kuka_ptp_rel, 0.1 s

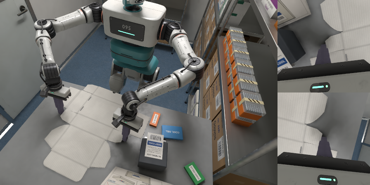R joints 86 33 -93 80 80 -77 43, 585 -187 16, 18 0 -98, 9 -100 2, 0. L joints 94 32 -106 78 89 -70 41, 589 195 17, 18 0 -98, -11 -99 -2, 0. Torso joints 336. Base. Camera 906 330 786, -62 -18 -77, -36 93 7

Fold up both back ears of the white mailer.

R: PTP_REL {A1 0.34, A2 -0.17, A3 -0.02, A4 1.29, A5 -1.38, A6 -0.67, A7 4.61}
R: GRIP(0.5)
L: PTP_REL {A1 0.52, A2 0.23, A3 0.03, A4 1.63, A5 -1.32, A6 -0.26, A7 5.03}
